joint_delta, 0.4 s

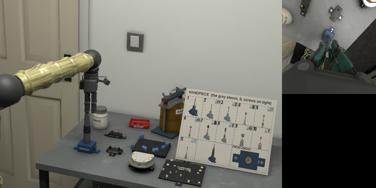R joints 137 48 62 110 -59 -90 63, 641 -220 215, -1 -1 -100, -16 -99 1, 9. Torso joints 511. Base. Camera 562 -1902 896, 17 93 -34, 99 -16 5

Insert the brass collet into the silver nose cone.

R474464540459504486365512 B500500500
